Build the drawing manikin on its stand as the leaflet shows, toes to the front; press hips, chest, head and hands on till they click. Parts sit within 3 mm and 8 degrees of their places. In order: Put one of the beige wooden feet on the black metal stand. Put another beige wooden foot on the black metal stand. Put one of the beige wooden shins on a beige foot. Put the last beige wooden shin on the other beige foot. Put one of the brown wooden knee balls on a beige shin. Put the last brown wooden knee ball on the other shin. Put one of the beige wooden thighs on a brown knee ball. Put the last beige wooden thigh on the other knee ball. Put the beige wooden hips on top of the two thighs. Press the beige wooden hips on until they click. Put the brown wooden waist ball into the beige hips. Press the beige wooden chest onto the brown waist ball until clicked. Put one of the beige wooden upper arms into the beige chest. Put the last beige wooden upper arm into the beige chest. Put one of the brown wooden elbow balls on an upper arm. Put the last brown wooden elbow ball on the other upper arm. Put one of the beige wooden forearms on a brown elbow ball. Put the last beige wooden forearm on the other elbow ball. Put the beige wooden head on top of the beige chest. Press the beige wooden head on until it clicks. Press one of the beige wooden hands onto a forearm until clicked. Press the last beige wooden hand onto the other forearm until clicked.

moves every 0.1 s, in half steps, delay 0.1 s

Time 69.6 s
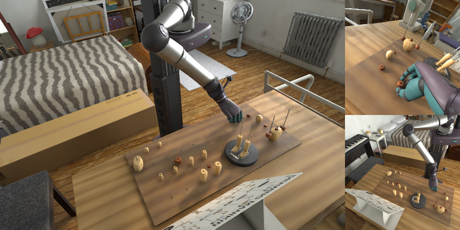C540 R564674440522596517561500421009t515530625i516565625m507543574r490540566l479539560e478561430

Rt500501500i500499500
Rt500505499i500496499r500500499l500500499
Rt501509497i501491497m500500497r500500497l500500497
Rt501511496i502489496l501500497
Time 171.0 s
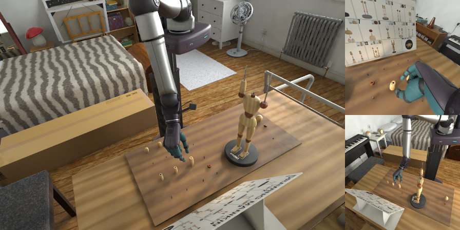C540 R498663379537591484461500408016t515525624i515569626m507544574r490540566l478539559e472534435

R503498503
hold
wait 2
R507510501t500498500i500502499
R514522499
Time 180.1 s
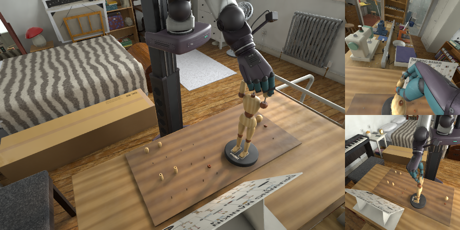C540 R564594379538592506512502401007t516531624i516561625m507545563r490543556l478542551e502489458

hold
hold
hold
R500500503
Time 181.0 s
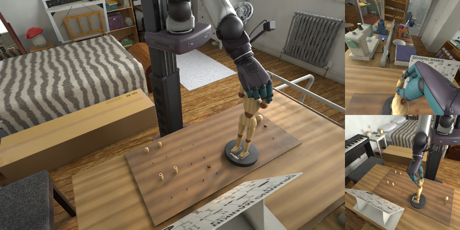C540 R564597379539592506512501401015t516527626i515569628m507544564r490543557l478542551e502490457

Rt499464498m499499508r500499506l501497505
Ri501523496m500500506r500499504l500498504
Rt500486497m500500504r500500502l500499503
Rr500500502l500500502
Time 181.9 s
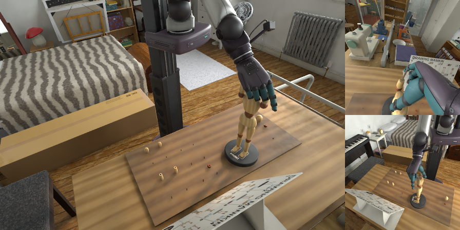C540 R564597379539592506512501401056t515497625i515594625m506544574r490541566l479539559e502490457

R441478482498502493500t500510494i500487487
R419502464499504486500t500511487i501489485
R403532450500506479500t500510486i501490489
R400556444502506477500t501512488i501490495
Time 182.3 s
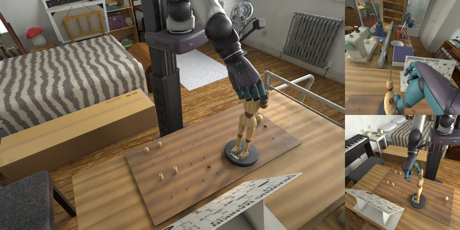C540 R553596374544590505511500401031t516513612i516577609m506544574r490540566l479539560e487494455

R403576452500508479500t501512494i501492499
R412592466501508482500t501509498
R421604483499508486500t500502500
R429610495498508493500t500499500i500499500
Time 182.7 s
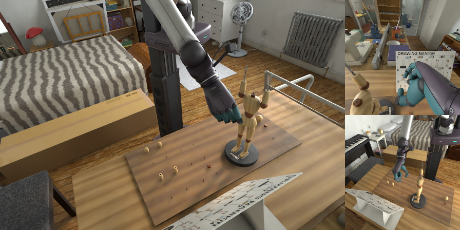C540 R538610366554584504507500400017t517524606i517569608m506544574r490540566l479539560e465513448

R435614506499508499500t500499500
R443618513499508504500t500499500i500498500
R447620517499508510500t500503499i500496499m500500498r500500498l500500499
R449620521499508516500t500501500i500499500m500500499r500500499l500499500
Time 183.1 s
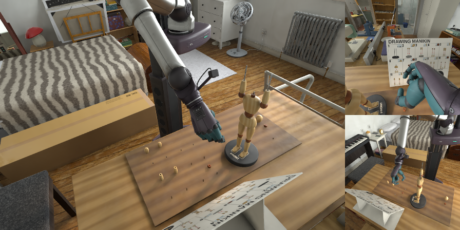C540 R528630367553585501502500400017t517524606i517567607m506544574r490540566l479539559e457528445

R453620522500508521500t500504499i500498499m500500499r500500499l500500499
R456620525501506525500t501501500i500502500m500500501r500500501l500500501
R459618525500506530500
R461616522500506533500
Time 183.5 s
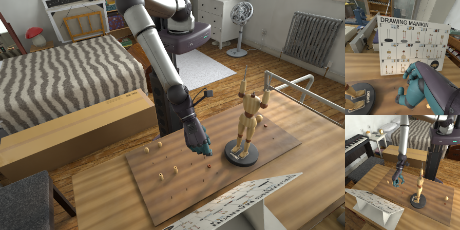C540 R519651370542591500498500400014t517526606i517567607m506544574r490540566l479539560e462535440

R473604518500506530500
R485590513500504524500
R498566509
R506546505
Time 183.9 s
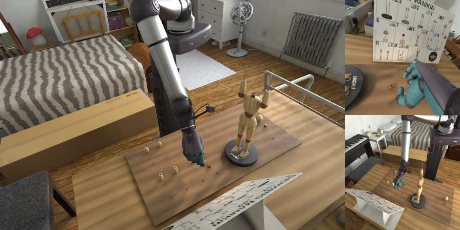C540 R516667373529596499496500400015t518526606i517568607m506544574r490540566l479539560e474540433

R507524504500502503500
R506510503
R503502503
hold
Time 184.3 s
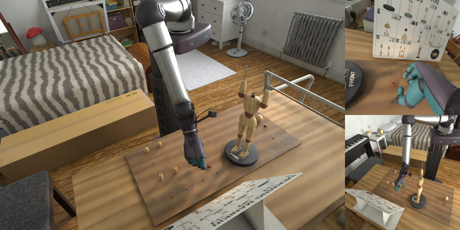C540 R517670373528596499495500400015t518526606i517568607m506544574r490540566l479539560e477543432

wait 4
R500496503
hold
hold
hold
R509508502
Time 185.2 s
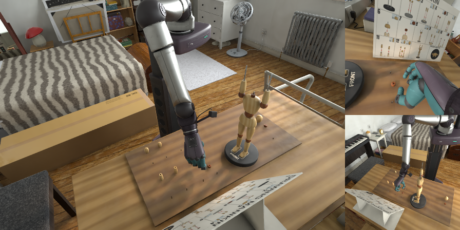C540 R517670373528596499495500400015t518526606i517568607m506544574r490540566l479539560e477542432

R516520503
R523534505
R524540503
R524538503
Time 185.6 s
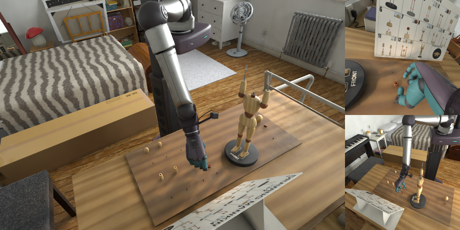C540 R520675373528596499495500400015t518526606i517568607m506544574r490540566l479539560e480547430

R520530502
hold
R506508503
hold
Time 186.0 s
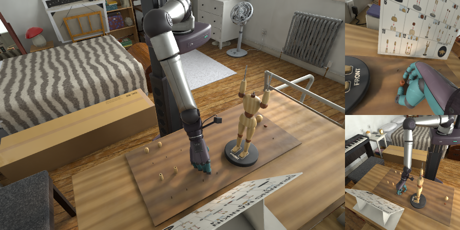C540 R522679373528596499495500400015t518526606i517568607m506544574r490540566l479539560e482550429

hold
hold
Rt500505500i500496500
hold
Ri500496500
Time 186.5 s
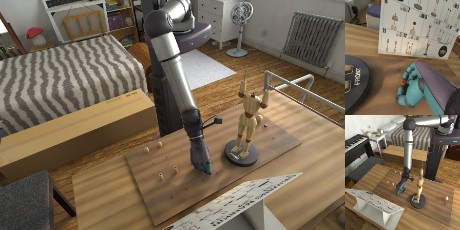C540 R522679373528596499495500400012t518528606i517566607m506544574r490540566l479539560e482551429

Ri501496500
Rt500501500i501496500
Rt500502500i501495500
Rt500503500i500496500
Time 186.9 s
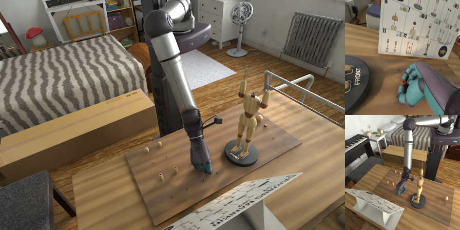C540 R522679373528596499495500400006t518531606i518561607m506544574r490540566l479539560e482551429

Rt500503500i500495500
Rt500500499i500499499l500500499
R500498503t500502498i500497498m500500498r500500498l500500498
Rt501505497i501495496m500500497r500500497l501500497
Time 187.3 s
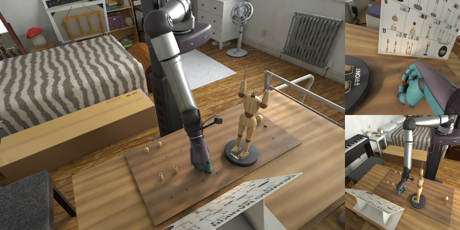C540 R522679373528596499495500400004t517532606i518559607m506544573r490540566l478539559e482551429

Ri501495498m500500497
Rt500505498i501494498m500500497r500500497l501501497
Rm500500497r500500497
Rt500505498i501493497m500500497l500500498
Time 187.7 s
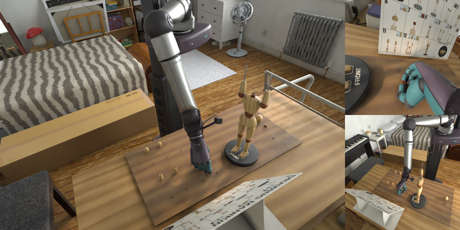C540 R522679373528596499495500400002t518534606i518559608m506544569r491540562l479540555e482551429

Rm500500497r500500497l500500498
hold
Rm500500497r499500497l500501498
hold
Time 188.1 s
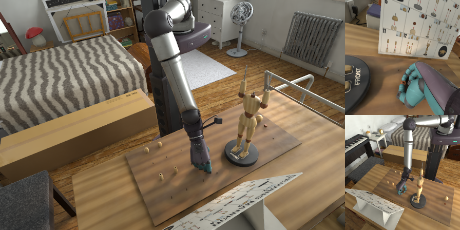C540 R522679373528596499495500400002t518534606i518558608m506544566r490540559l479540553e482551429

R500486503
R500466503m500501498r500501499l500501499
R500438503
R503410503500498500500
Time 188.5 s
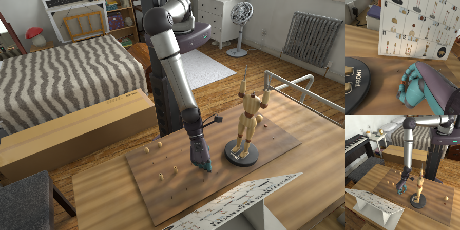C540 R522675373528596499495500400003t518534606i518558608m506545563r490541557l478541552e482546430

R506386503500496500500t500505498r500501499l500501499
R513370504500494500500
R520364505500490500500
R527362506500488500500r500502499
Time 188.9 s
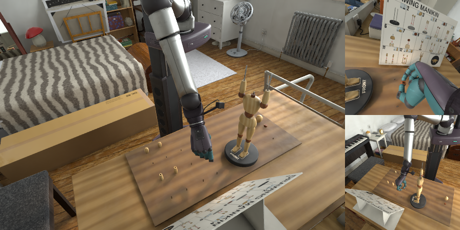C540 R524655373528596499498500400003t518534606i518558608m506545563r490542556l478542551e484528434

R531360507500486500500
R536360508500486500500
R540362509500486500500
R546366509500486500500
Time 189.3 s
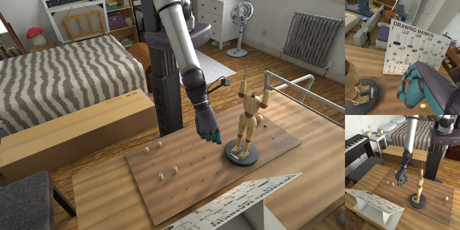C540 R530632374527596501506499400003t518534606i518558608m506545563r490543556l478542551e486509442

R553368510500486500500
R559370510500486500500
R563370511500486500500
R567374512501486499500
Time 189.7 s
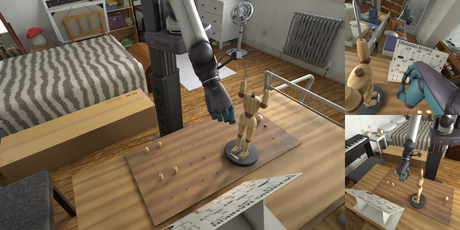C540 R539610375527596503513499401003t518534606i518558608m506545563r490544556l478542551e492495453

R573376515501484499500
R577380513500486500500
R580382513500486500500
R580384513500486500500
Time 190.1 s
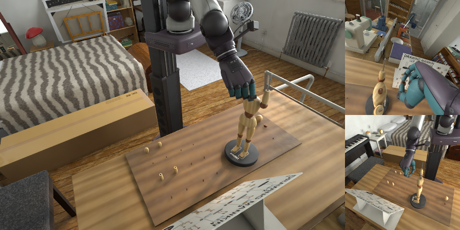C540 R552590377527596505522499402003t518534606i518558608m506545563r490544556l478542551e498486462

R574396513500486500500
R567416512500488500500
R553450510500490500500
R531486507
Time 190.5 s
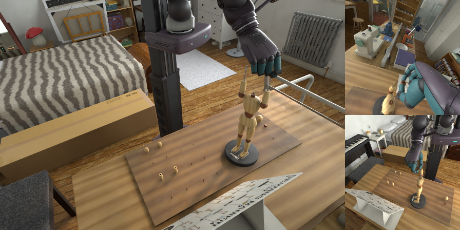C540 R564575379526596507529499404003t518534606i518558608m506545563r490544556l478542551e503482468

R513510504
hold
R499506501501500499500
hold
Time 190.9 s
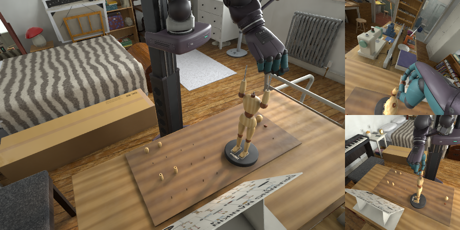C540 R565577379526596508530500405003t518534606i518558608m506545563r490544556l478542551e503483467

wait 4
R497500500
hold
hold
hold
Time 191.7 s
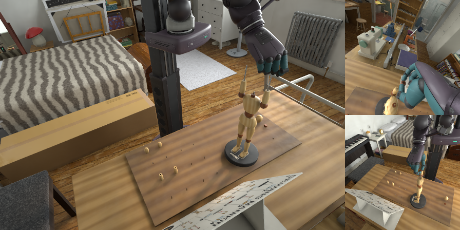C540 R565577379526596508530500405003t518534606i518558608m506545563r490544556l478542551e503483467

hold
R500500503499500501500
R500502503497500503500
R503506503
R500508503
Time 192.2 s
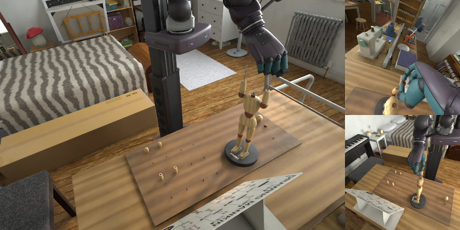C540 R565578379525596507530500405003t518534606i518558608m506545563r490544556l478542551e504483467

R499510501
R497510503
R499508501t499505499i502493496
R499508501
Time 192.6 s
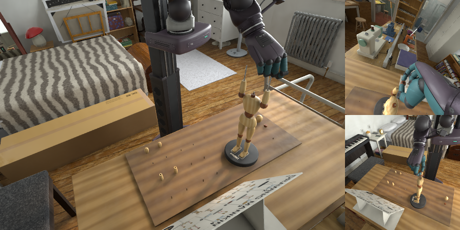C540 R565579379525596507530500405003t518534606i518558608m506545563r490544556l478542551e504484466

hold
hold
hold
hold
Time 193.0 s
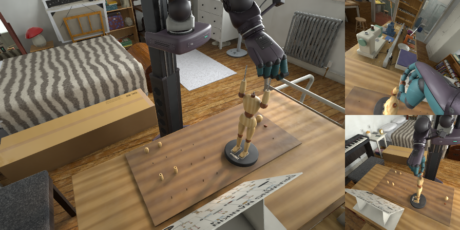C540 R565580379525597507530500405003t516533607i520558608m506545563r490544556l478542551e504484466

R499512504
R499526504
R499544504
R499554501499500499500
R499552501
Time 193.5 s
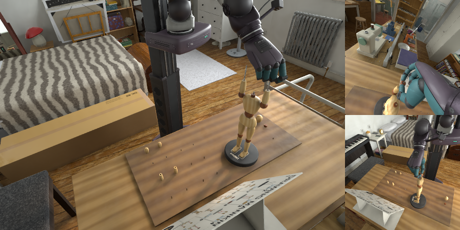C540 R565585379525596507530500405003t516533607i520558608m506545563r490544556l478542551e504486463

R499542501t501506497i500493496
R499526501
hold
hold
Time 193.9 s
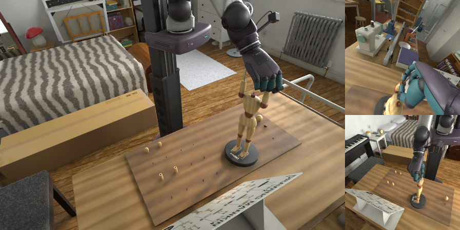C540 R565592379526596507530499405003t517533607i518558608m506545563r490544556l478542551e505488460

hold
Rt501504498i501495497
R500502503t500501499i500498499
Rt500499500i500501500
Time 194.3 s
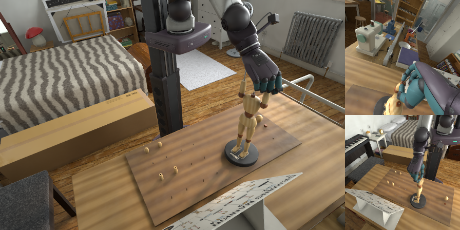C540 R565592379526596507530499405003t518533606i518558608m506545563r490544556l478542551e505488460

R500496503t500496500i500503500
R497474503501500501500t499494500i499505499
R499446501t499493501i499507500m500499505r500498504l501498503
R502412504t500498500i499505500m500498507r500499503l501497504
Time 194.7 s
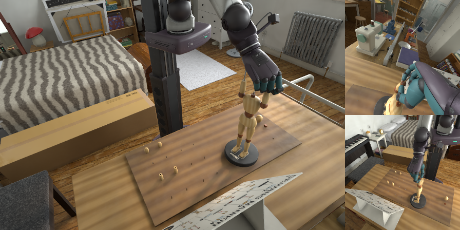C540 R565590379525596507530499405010t517528606i518563607m506545563r490543556l478542551e505487461

R505394510500496503500i500502500m500498507r500498506l500499504
R518416525496490513500m500500506r500499504l500499502
R532458540493482523500m500501504r500500504l500500502
R541508548487478532500m500501503r500500502
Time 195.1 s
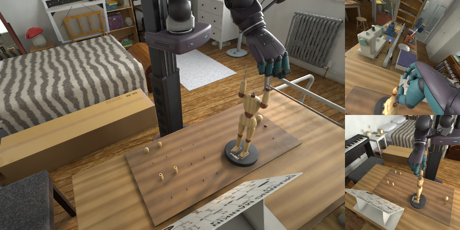C540 R567576381521597507533500405012t517527606i518566608m506543572r490541562l478540555e507481470

R542542549485476538500r500500502l500500502
R539566549482474538500r500500502
R538578548481472536500r500500502l500500502
R536590549480470534500r500499501
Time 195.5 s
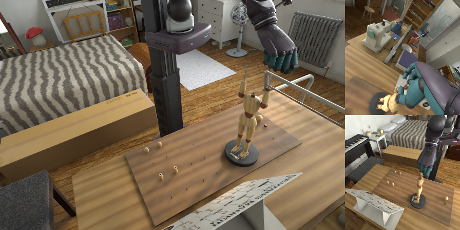C540 R573583389500600500546500411012t517527606i518566608m506543574r490541565l478540558e520481473

R538600548480468531500r500499501l501500501
R538610551480466528500l501500501
R538618551483464522500
R537624552487462515500
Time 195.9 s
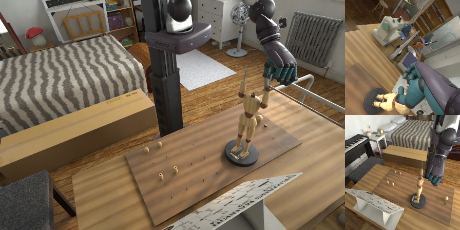C540 R579600396484598487562500421012t517527606i518566608m506543574r490540566l479540559e540487477

R534626552492460509500
R531628549499460501500e579574475
R529628548507460495500e547576448
R528626544516462488500
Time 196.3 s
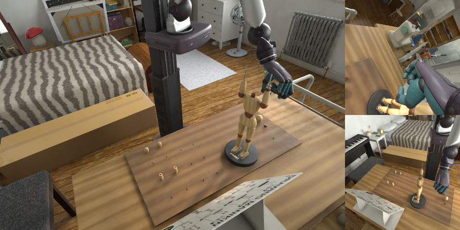C540 R585622404483596479578500437012t517527606i518566608m506543574r490540566l479540559e555499474

R526620540523464483500
R524612536529466480500
R523602531533468481500e415586364
R524594527536470481500e407594373
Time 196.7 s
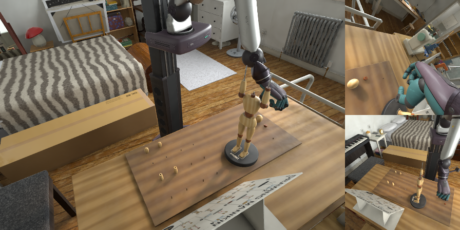C540 R590642411494599490589501455012t517527606i518566608m506543574r490540566l479540559e548512454

R522586523536474481500e434602400
R521580519539476481500e468602431
R517578520539478484500e501602457
R514574523536482490500e517596475
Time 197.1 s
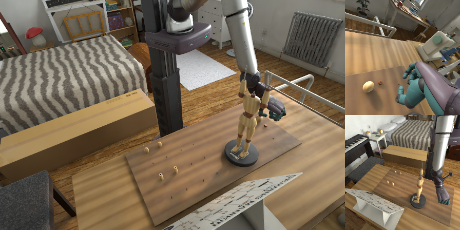C540 R595657416504599511595500470012t517527606i518566608m506543574r490540566l479540559e541528441

R510568525527486494500
R507554522517492496500
R504538520
R502522513
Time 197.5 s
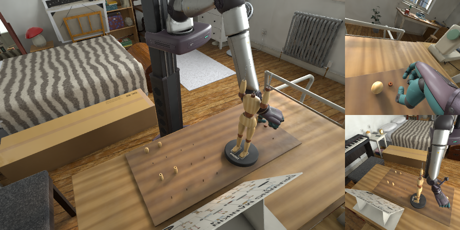C540 R597668420506596526597500478012t517527606i518566608m506543574r490540566l479540559e544540439

R500510508
hold
hold
hold
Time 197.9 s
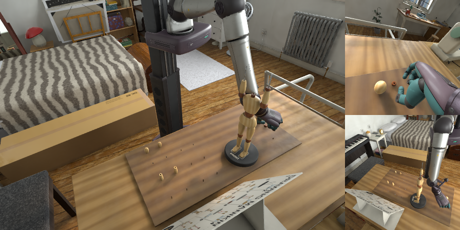C540 R597670422506596527597500478012t517527606i518566608m506543574r490540566l479540559e544541438

R500510508t500498500i500502500
R502522515
R504534522
R505540524
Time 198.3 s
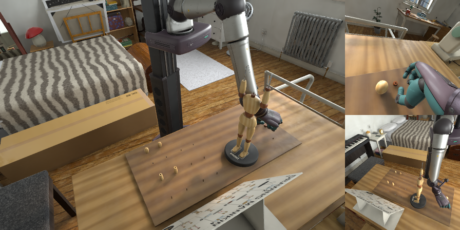C540 R598673424506596527597500478015t517526606i518568608m506544574r490540566l479540559e544544438

R504536522
R502530518
R501518511
hold
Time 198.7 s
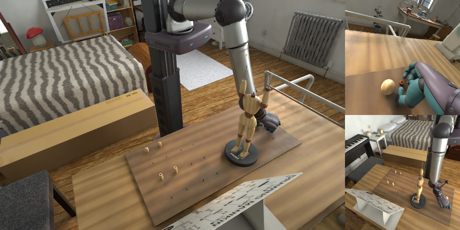C540 R598679427506596527597500478015t517526606i518568608m506544574r490540566l479540559e545548438

hold
hold
Rt500505500i500495500
hold
Ri500495500
